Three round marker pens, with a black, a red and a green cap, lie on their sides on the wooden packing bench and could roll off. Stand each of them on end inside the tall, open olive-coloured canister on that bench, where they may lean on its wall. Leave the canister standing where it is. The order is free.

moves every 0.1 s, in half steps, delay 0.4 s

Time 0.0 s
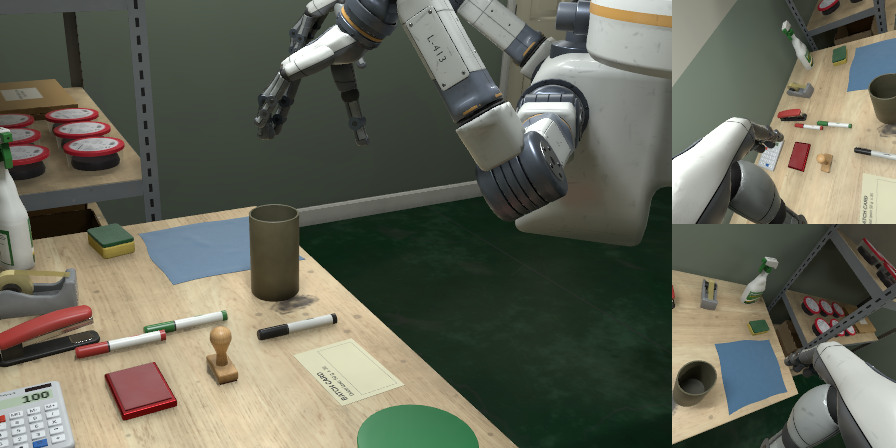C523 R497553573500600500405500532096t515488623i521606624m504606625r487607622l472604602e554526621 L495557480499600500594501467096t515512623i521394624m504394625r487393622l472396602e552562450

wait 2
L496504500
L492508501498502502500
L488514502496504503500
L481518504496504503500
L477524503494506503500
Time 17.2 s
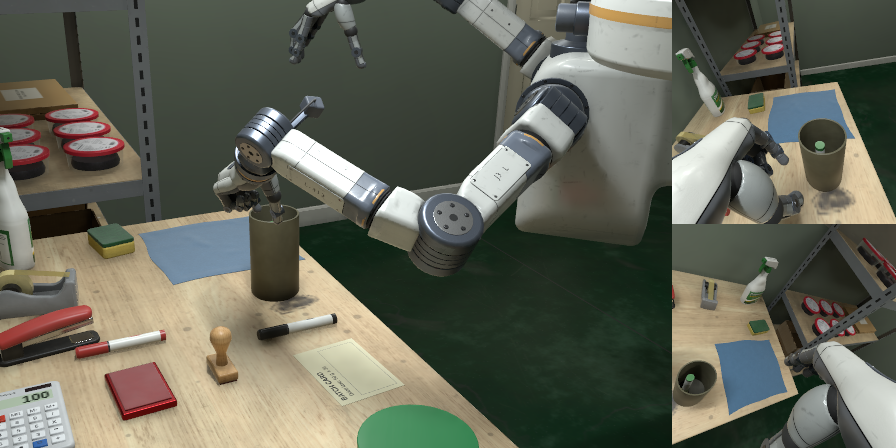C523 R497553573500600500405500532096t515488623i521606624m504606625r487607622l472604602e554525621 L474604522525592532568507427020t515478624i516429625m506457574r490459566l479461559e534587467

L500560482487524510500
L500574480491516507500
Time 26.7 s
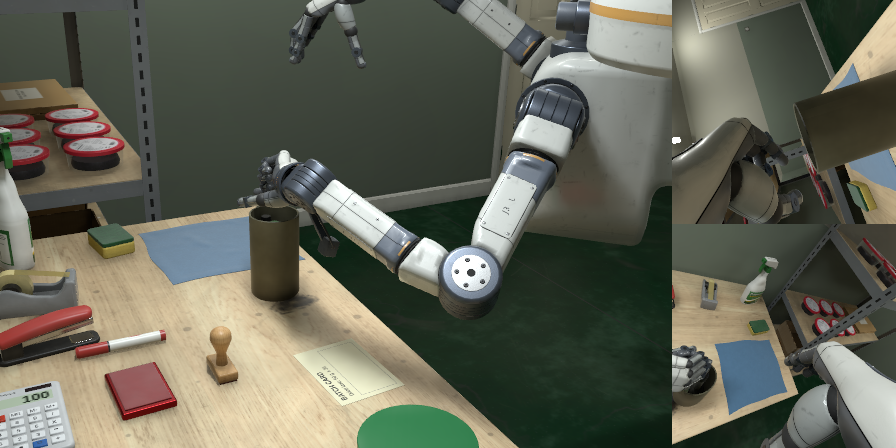C523 R497553573500600500405500532096t515488623i521606624m504606625r487607622l472604602e554525621 L464604544418542539461508408019t515477624i515429625m507456574r490459566l478461560e544605471

L454526452498470486500
L453532454498470486500
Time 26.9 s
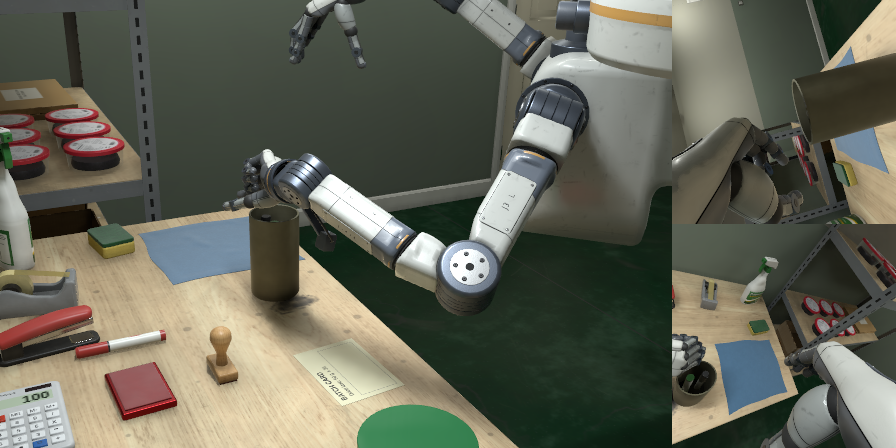C523 R497553573500600500405500532096t515488623i521606624m504606625r487607622l472604602e554525621 L458605538416546529472509404020t515477624i515429625m507456574r490459566l478461560e543603470

L453538454496468485500
L457542456496468485500
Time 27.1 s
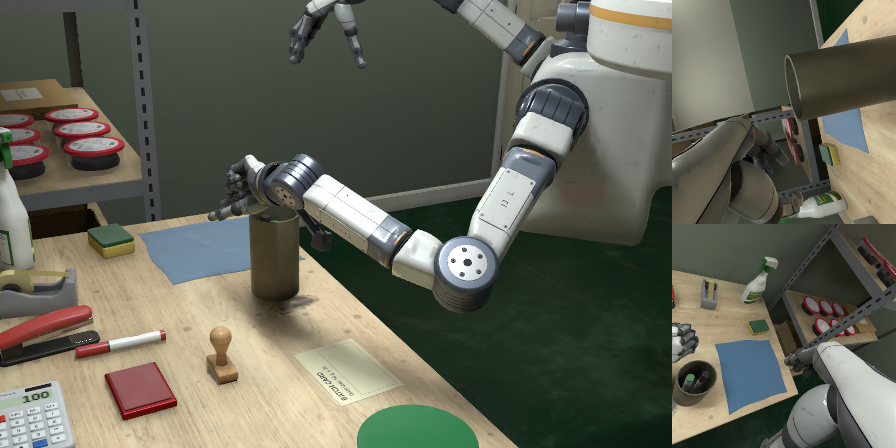C523 R497553573500600500405500532096t515488623i521606624m504606625r487607622l472604602e554525621 L452607532416552518485509402020t515477624i515429625m507456574r490459566l478461560e542602470

L461548461496468485500
L462554465496468485500
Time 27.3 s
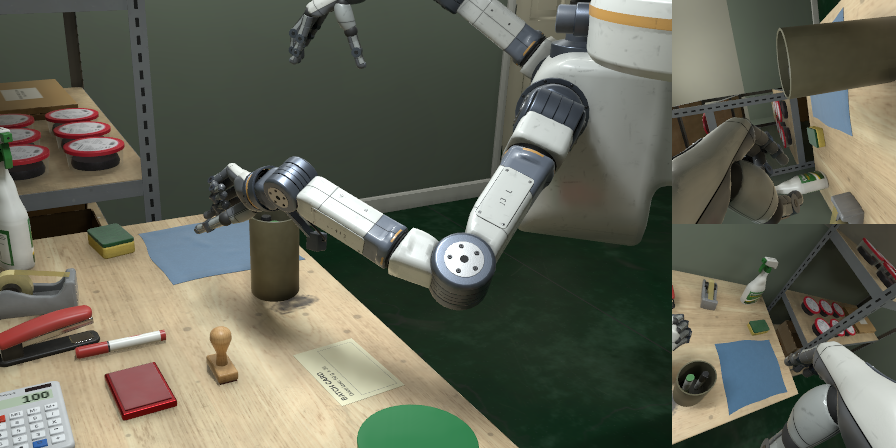C523 R497553573500600500405500532096t515488623i521606624m504606625r487607622l472604602e554525621 L447610526418556508496509400020t515477624i515429625m507456574r490459566l478461560e540601471

L466560469496468485500
L471564474498470486500
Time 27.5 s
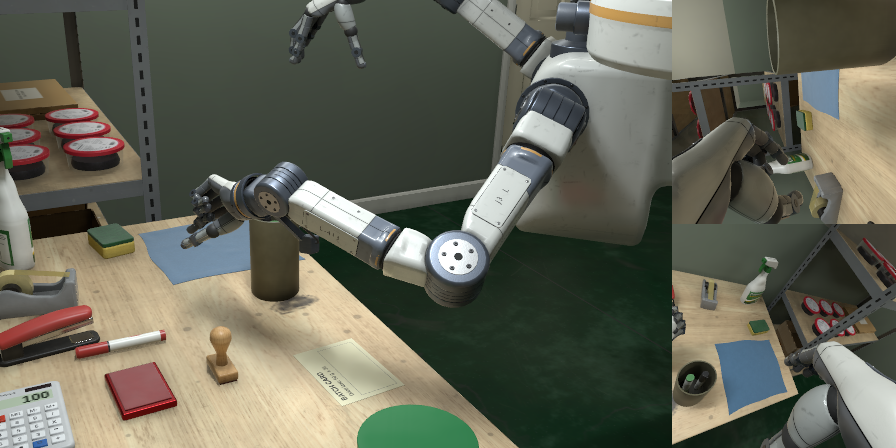C523 R497553573500600500405500532096t515488623i521606624m504606625r487607622l472604602e554525621 L442615520421561497509507401020t515477624i515429625m507456574r490459566l478461560e539601473

L480564483497476490500
L489560493497484494500
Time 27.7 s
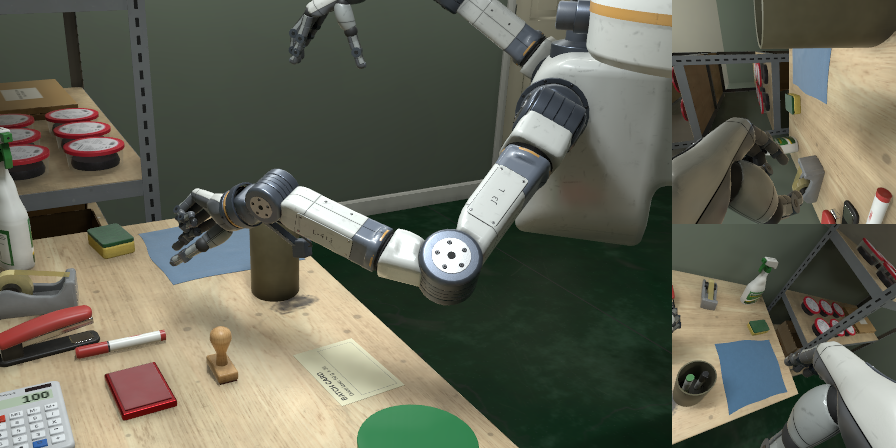C523 R497553573500600500405500532096t515488623i521606624m504606625r487607622l472604602e554525621 L438620515425565487521505402020t515477624i515429625m507456574r490459566l478461560e537602475

L496542498498492498500
L500520498
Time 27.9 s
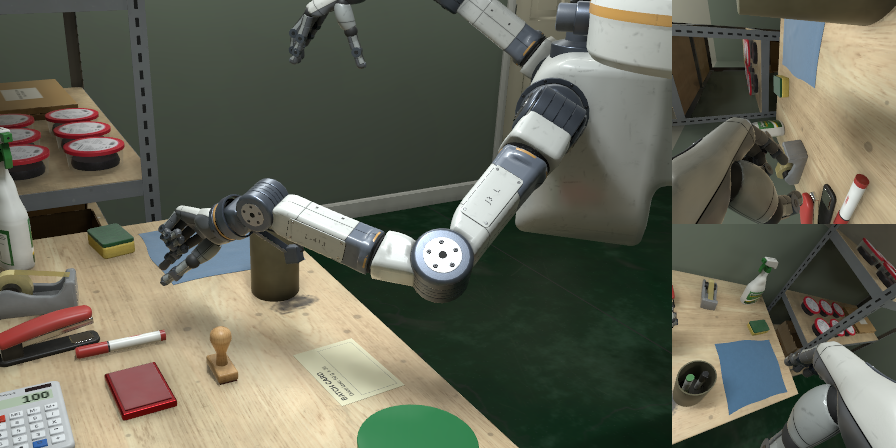C523 R497553573500600500405500532096t515488623i521606624m504606625r487607622l472604602e554525621 L435627512431569478533503406020t515477624i515429625m507456574r490459566l478461560e535603479

hold
hold
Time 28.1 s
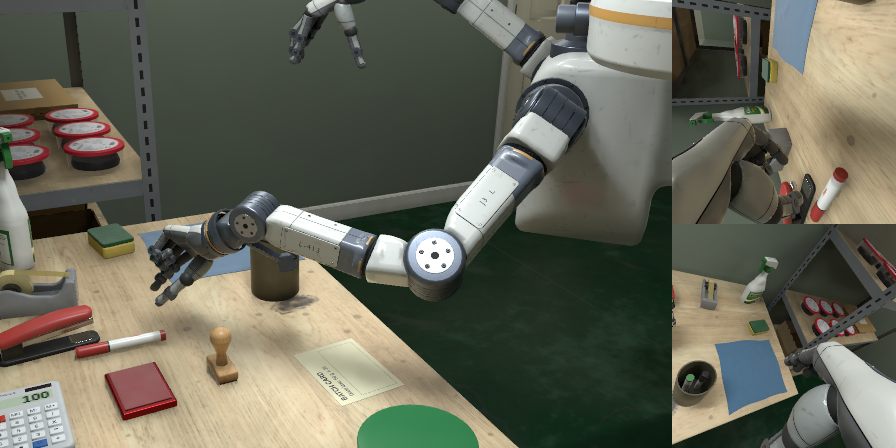C523 R497553573500600500405500532096t515488623i521606624m504606625r487607622l472604602e554525621 L433635510436572472541501409020t515477624i515429625m507456574r490459566l478461560e534605482

L505512493
L510524487500498500500
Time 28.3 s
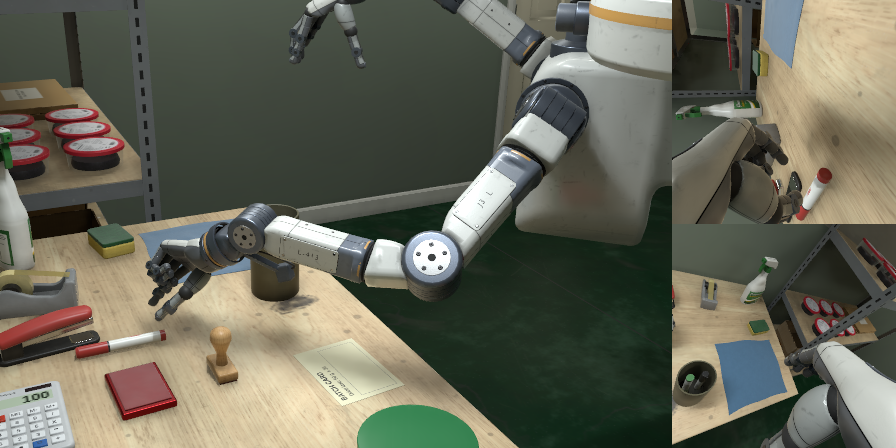C523 R497553573500600500405500532096t515488623i521606624m504606625r487607622l472604602e554525621 L433638509437572470543500410020t515477624i515429625m507456574r490459566l478461560e534606482

L507532489
L503534494t501495500i500505500
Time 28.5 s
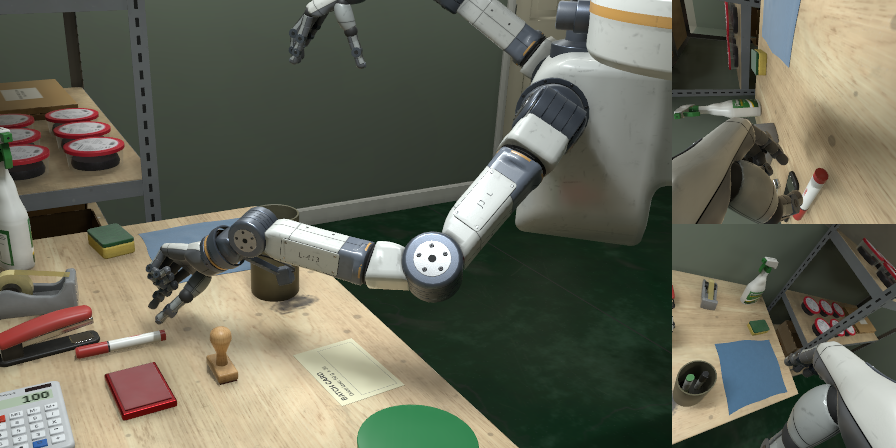C523 R497553573500600500405500532096t515488623i521606624m504606625r487607622l472604602e554525621 L433639509437572470543500410020t515477624i515429625m507456574r490459566l478461560e535606482

L502532498
L500522500i500505500
